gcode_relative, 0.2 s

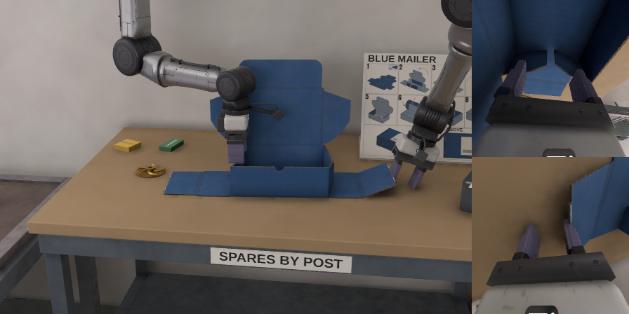R 145 -435 22, -13 29 -95, -37 87 32, 43. L -9 -59 87, -1 -1 -100, -93 -37 1, 77. Base. Camera -1282 -699 622, 83 42 -36, 45 -89 -1

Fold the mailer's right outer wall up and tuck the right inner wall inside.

T1 G91 G1 X-3.1 Y8.4 Z10.1 A4.1 B1.6 C-0.1 S50.3
T2 G91 G1 X0.0 Y0.0 Z0.0 A0.0 B0.0 C0.0 S78.0
